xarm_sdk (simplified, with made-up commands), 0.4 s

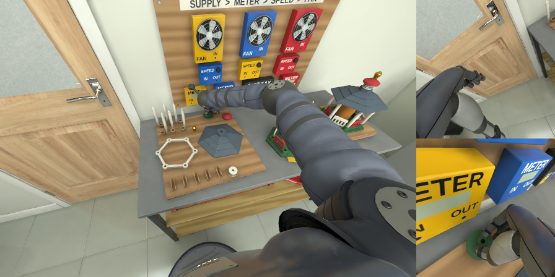R 737 -313 34, 29 13 -95, 40 -91 0, 7, tips 15 30 125, 16 61 127, 6 43 75, -10 40 66, -21 39 60. L 420 340 312, 0 0 -100, -100 0 0, 96, tips 15 12 123, 21 -106 124, 4 -106 125, -13 -107 122, -28 -104 102. Base. Camera 121 -32 597, 59 -27 -76, -41 -91 0
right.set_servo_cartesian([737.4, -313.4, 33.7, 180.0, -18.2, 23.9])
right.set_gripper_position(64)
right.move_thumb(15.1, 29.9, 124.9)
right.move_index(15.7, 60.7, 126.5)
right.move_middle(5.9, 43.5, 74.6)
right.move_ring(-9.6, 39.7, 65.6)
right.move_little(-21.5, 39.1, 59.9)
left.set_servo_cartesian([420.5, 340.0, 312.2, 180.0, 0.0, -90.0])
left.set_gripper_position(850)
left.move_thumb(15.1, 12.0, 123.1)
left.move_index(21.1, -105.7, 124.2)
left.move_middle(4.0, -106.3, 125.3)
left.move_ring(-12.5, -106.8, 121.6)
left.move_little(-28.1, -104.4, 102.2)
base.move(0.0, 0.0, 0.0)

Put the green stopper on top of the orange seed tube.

right.set_servo_cartesian([737.6, -313.5, 39.6, 180.0, -18.2, 23.9])
right.set_gripper_position(0)
right.move_thumb(16.1, 41.9, 120.8)
right.move_index(17.6, 48.3, 121.5)
right.move_middle(5.9, 43.7, 69.9)
right.move_ring(-9.6, 40.1, 61.4)
right.move_little(-20.5, 39.6, 55.6)
left.set_servo_cartesian([420.6, 339.7, 312.3, 180.1, 0.0, -90.0])
base.move(-0.2, 0.0, 0.0)
